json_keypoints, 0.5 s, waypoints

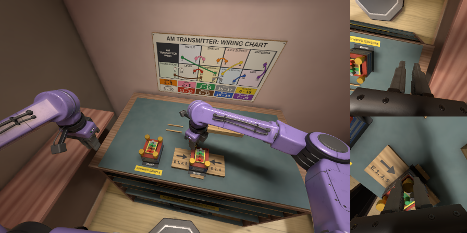R 466 -50 109, 0 0 -100, 80 -60 0, 23. L 370 340 201, 0 0 -100, 10 100 0, 17. Base. Head 5 48. Camera 129 7 663, 67 6 -74, 9 -100 0
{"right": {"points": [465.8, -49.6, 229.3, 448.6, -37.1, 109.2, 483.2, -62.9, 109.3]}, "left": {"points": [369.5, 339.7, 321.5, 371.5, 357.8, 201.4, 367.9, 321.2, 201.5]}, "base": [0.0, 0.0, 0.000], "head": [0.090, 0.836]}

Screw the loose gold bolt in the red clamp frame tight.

{"right": {"points": [466.2, -49.6, 229.2, 469.4, -40.3, 109.2, 462.5, -59.3, 109.2]}, "left": {"points": [369.2, 338.9, 321.7, 371.4, 357.7, 201.8, 367.9, 321.1, 201.6]}}
